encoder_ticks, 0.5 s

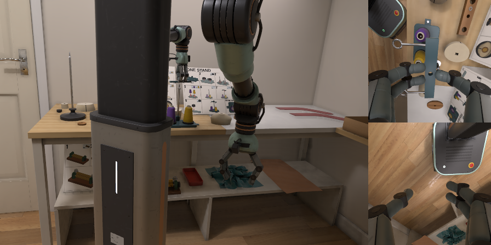R joints -43 2 97 2 -54 -90, 113 -247 766, 0 0 -100, 0 100 0, 59, tips 0 -39 145, 12 38 146, -12 38 146. L joints 23 -5 78 -5 -100 -135, 542 196 975, 2 -1 -100, 72 70 1, 14, tips 0 17 130, 12 -14 131, -12 -14 131. Torso joints 914. Base. Camera -668 -426 1151, 87 42 -27, 45 -89 6
1558,2067,3157,2066,1428,1026,59,0,-39,145,12,38,146,-12,38,146,2306,1987,2935,1996,915,517,14,0,17,130,12,-14,131,-12,-14,131,914,0,0,2048

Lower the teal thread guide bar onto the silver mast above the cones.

1558,2067,3157,2066,1428,1026,60,0,-39,145,12,38,146,-12,38,146,2305,1993,2918,1976,957,513,0,0,13,127,12,-12,130,-12,-11,129,914,0,0,2048
